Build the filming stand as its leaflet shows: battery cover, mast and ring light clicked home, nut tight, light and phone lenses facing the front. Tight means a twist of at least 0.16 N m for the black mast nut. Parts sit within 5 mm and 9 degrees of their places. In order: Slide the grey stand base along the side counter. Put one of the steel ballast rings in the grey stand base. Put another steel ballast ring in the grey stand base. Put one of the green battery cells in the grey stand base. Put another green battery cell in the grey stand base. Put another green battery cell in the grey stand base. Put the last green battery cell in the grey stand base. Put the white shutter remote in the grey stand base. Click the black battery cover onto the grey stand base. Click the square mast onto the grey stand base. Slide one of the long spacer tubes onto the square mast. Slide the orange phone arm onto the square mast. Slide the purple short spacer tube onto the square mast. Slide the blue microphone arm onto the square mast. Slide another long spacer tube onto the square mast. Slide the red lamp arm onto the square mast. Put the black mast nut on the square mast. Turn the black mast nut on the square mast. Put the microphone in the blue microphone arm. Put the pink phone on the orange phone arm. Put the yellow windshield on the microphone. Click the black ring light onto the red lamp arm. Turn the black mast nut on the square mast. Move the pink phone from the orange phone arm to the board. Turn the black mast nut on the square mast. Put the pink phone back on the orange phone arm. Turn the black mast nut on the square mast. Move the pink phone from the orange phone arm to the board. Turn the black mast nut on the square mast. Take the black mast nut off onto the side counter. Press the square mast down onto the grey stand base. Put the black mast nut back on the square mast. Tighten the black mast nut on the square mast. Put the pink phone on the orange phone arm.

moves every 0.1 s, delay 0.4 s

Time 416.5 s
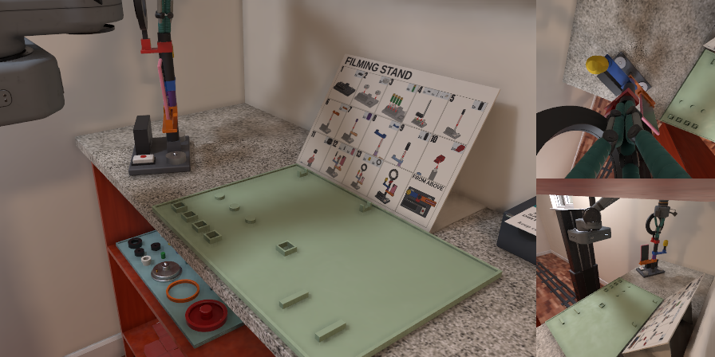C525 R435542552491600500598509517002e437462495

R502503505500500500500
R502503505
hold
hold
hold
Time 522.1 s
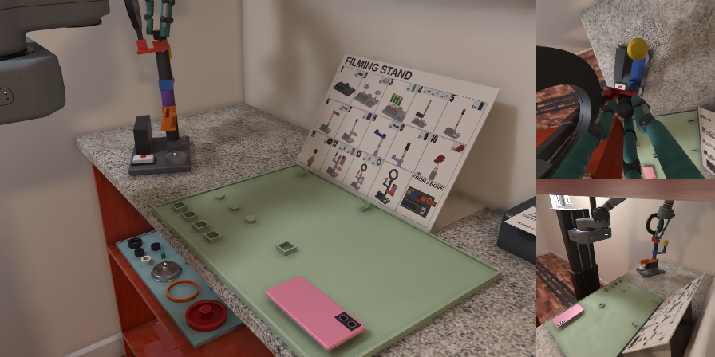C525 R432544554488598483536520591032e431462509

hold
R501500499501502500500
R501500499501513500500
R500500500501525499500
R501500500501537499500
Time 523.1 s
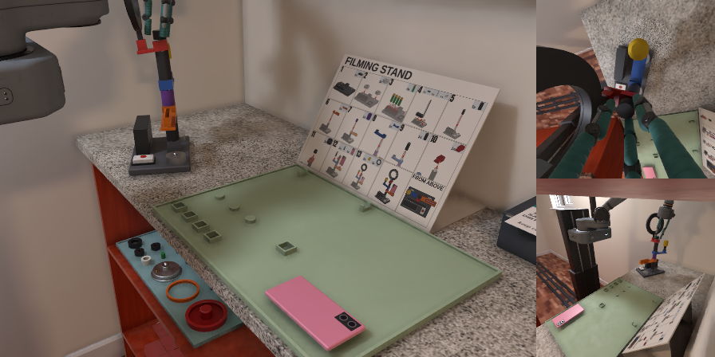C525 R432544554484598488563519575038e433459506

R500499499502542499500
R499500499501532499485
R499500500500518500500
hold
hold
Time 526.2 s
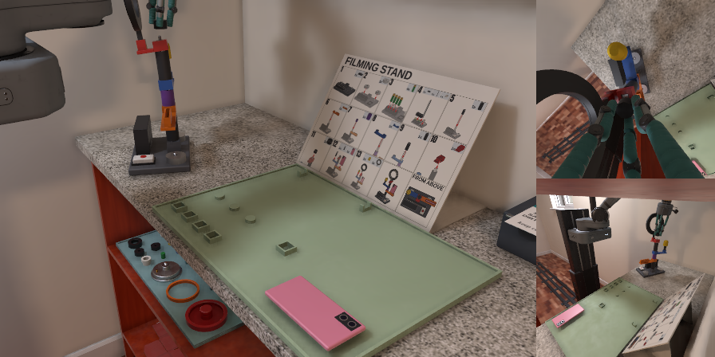C525 R435538551483598494579517558031e436453498

R509534472
R510536473500500501500
R512537475
R514538477e516512497
R515539480501500501500e519517499
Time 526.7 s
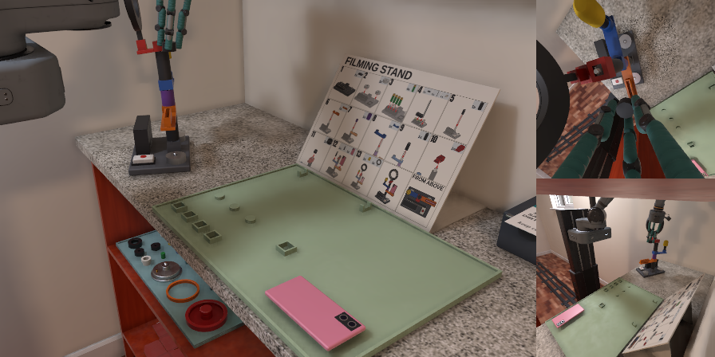C525 R442554532482598494579518558031e442451488

R516540482
R516540484
R517541486
R517541489501500500500
R518542491
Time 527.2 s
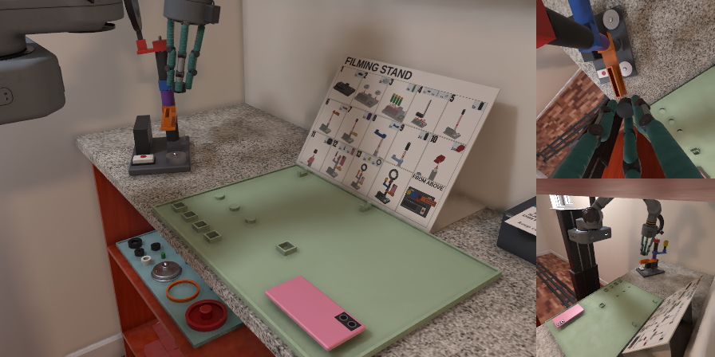C525 R449573521480598495579519558031e451459488

R517543492501501500500
R515543494501501500500
R512541497501500500500
R508538498
R505531499
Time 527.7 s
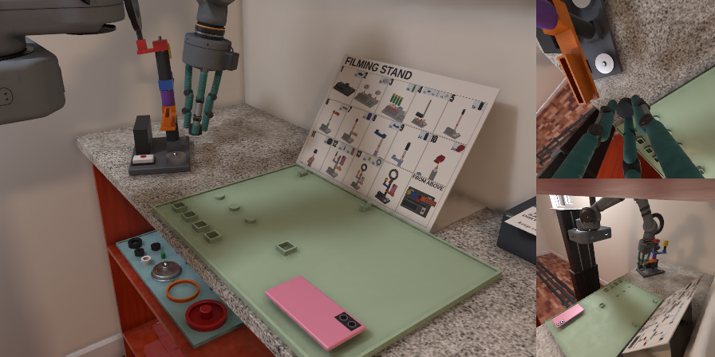C525 R458596515479598495579520558031e462475493

R502522500
R501511500
hold
hold
hold
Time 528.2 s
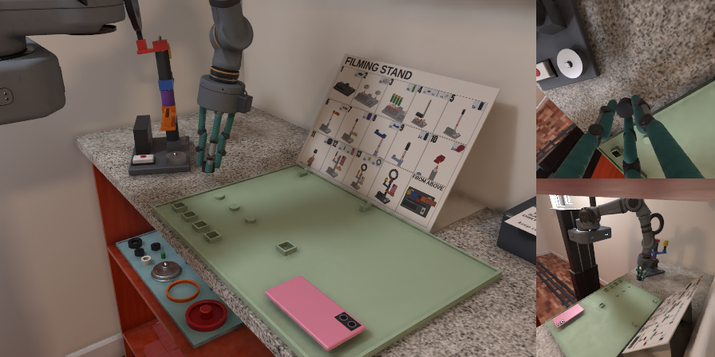C525 R463616513479598496579520558031e467491496

hold
hold
R499504501
R499508502
R500508502
R501505501
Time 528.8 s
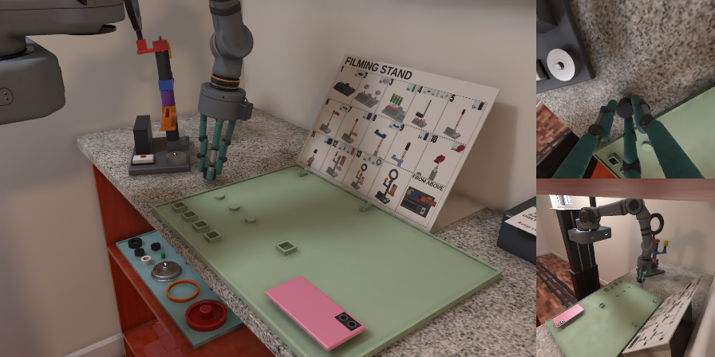C525 R463618513479598496579519558031e468491496

R500503499
R500502499
R500502500500501501500
hold
hold
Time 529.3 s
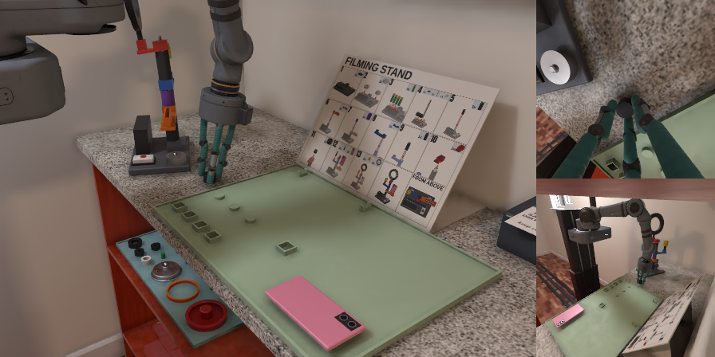C525 R463621514479598496579519558031e468494497

R500502499500500500513
hold
hold
hold
R500499501
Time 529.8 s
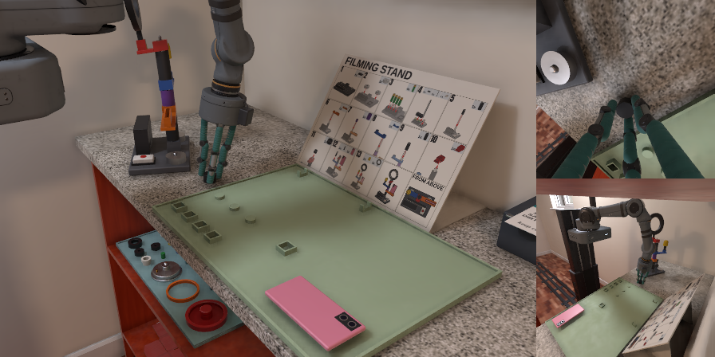C525 R463621514479598497579519558033e468495497

R502488501
R505475501500500500480
R506464501500501499500
R505456502499502499500
R502448505498505499500e490460487
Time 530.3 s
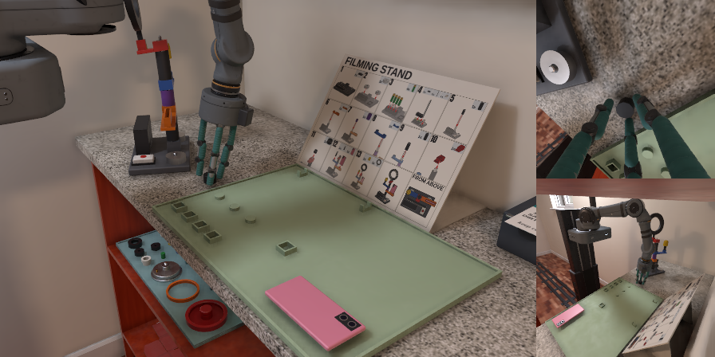C525 R463619514479598497579519558044e468493496

R499443508498508498500
R494441509498509497500
R489442510498510497500
R485443512497511497500
R483444513497512498500
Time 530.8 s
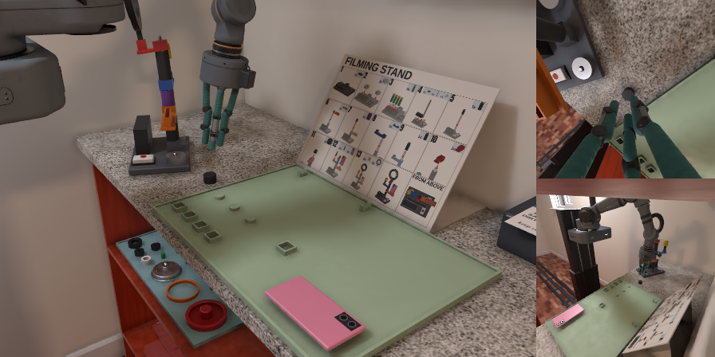C525 R465594516481598498584517552024e464472490

R481445515498512497500
R478446516498511497500
R476448519498511497500
R474450522498510498500
R472457528499508498500
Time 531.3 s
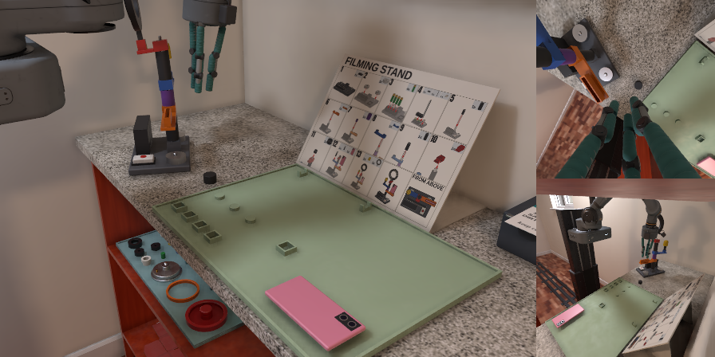C525 R458563522487599499593513533024e450452482

R471465535499507498500
R472479540
R475492541
R480501537
R484505531
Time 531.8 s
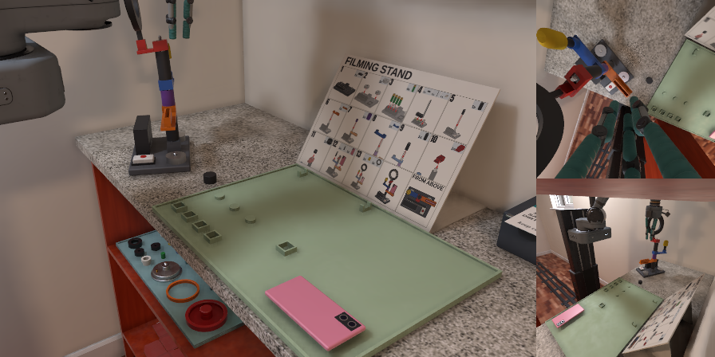C525 R444538535491600499598509517024e436445483

R487508521
R490510513
R495507506
hold
hold
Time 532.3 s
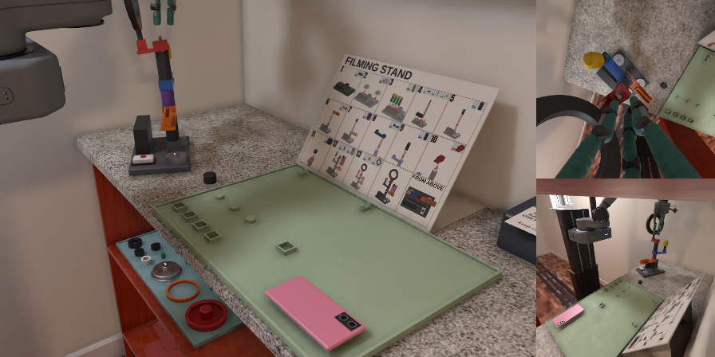C525 R433539553491600497598509516024e430451498

hold
hold
hold
R499503500500500500476
R499507499
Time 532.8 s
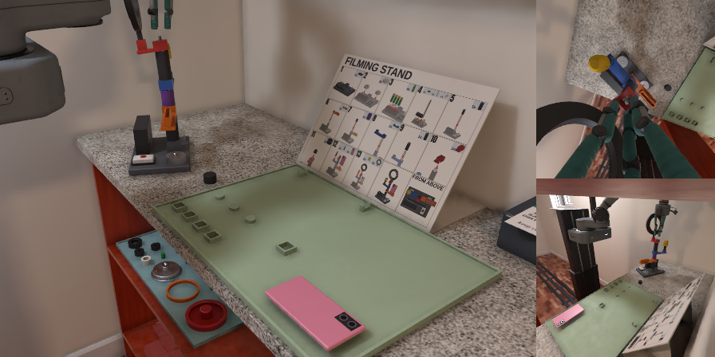C525 R432540554491600498598509516024e430452499

R499507499
R500505499
R500503500
hold
R500503500
R500506500
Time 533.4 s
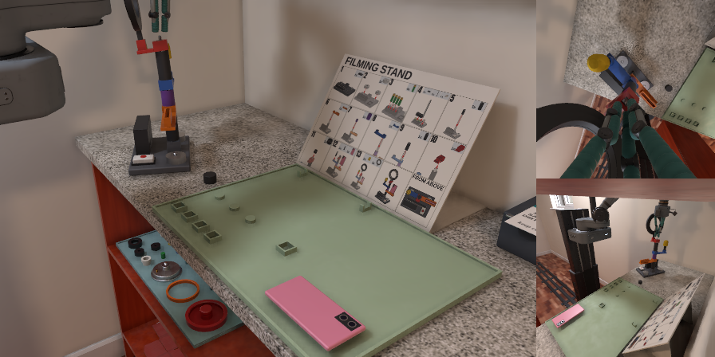C525 R432542554491600498598509516005e430453499

R500507500
R500506500
R500504500
R501505499
R503506499
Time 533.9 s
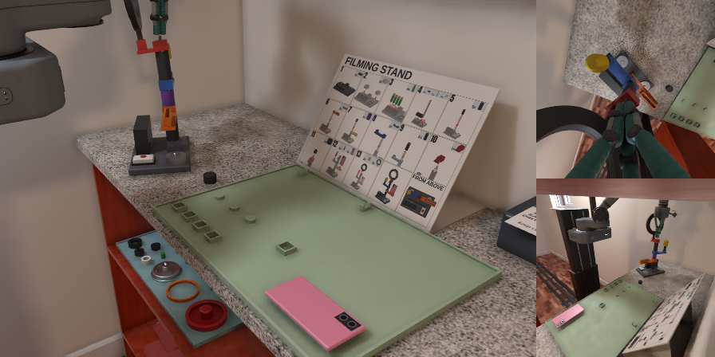C525 R432545554491600498598509516002e430453500

R504506497500500500500
R506505496
R503506498
R503505497
R505505496
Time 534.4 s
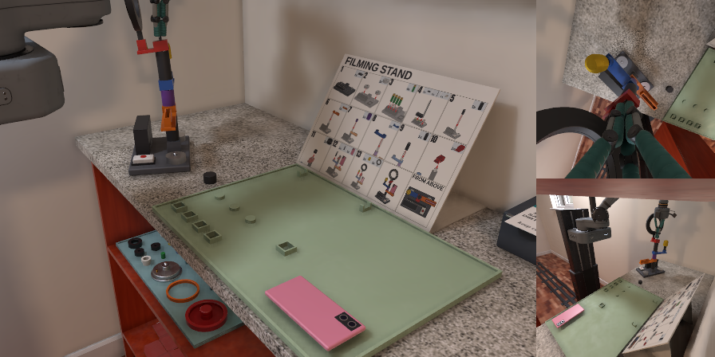C525 R433545553492600499598508515002e431453499

hold
hold
hold
hold
R503506499
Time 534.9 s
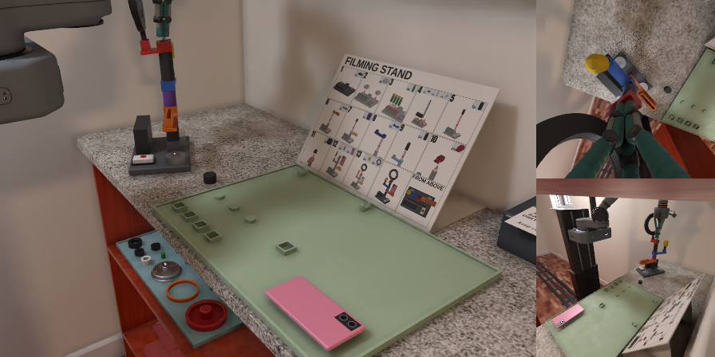C525 R434545552492600499598508516002e432452498

R503507499
R503509499
R503512499
R503514499
R503516499
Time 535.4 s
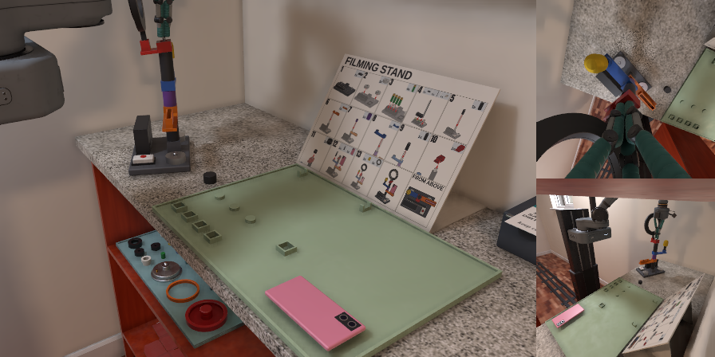C525 R434545552491600499598509516002e432452498

R503517499e504508503
R503518499
hold
hold
hold
